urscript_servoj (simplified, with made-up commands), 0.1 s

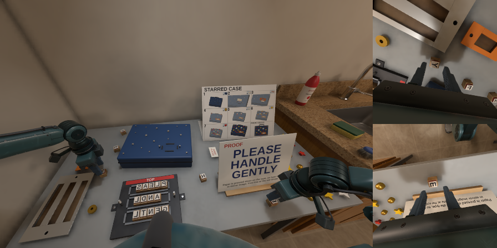R joints 78 101 -109 140 -122 61 42, 264 -360 64, 19 1 -98, -8 100 -1, 42. L joints 90 51 -112 90 90 -68 -38, 488 301 54, 0 -1 -100, 97 23 0, 42. Torso joints 408. Base. Camera 114 -14 548, 77 -12 -62, -16 -99 0
right: servoj([1.3591, 1.7581, -1.9057, 2.4407, -2.1221, 1.0581, 0.7392])
right: rq_move(158)
left: servoj([1.5666, 0.8979, -1.9516, 1.5679, 1.5748, -1.1800, -0.6674])
left: rq_move(158)
set_torso([0.408])
set_base([0.000, 0.000, 0.0000])

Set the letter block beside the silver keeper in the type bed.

right: servoj([1.3434, 1.7618, -1.9288, 2.4232, -2.1627, 1.0262, 0.7848])
left: servoj([1.5665, 0.8976, -1.9524, 1.5680, 1.5747, -1.1791, -0.6672])
